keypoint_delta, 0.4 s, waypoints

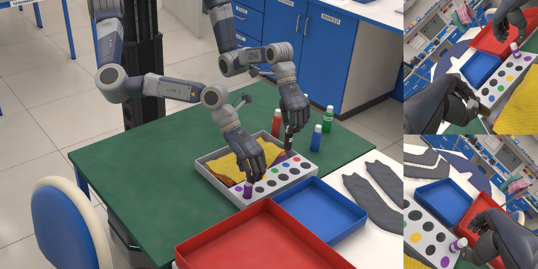R 140 830 1002, 6 100 -6, 70 -9 -71, 43, tips 15 18 124, 21 76 126, 4 75 126, -13 76 122, -27 78 109. L 278 811 1194, 4 99 -9, -35 10 93, 14, tips 15 -31 124, 21 -60 126, 4 -60 125, -13 -54 122, -28 -56 109. Base. Camera 958, 0 57 82, 100 0 0

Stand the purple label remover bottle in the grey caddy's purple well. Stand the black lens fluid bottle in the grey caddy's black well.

R353456510497501499508498498t500500500i500500500m500499500r500500500l500500500 L466501442500499487491502512t502489497i499508497m500503499r500500500l500499500 B500500500
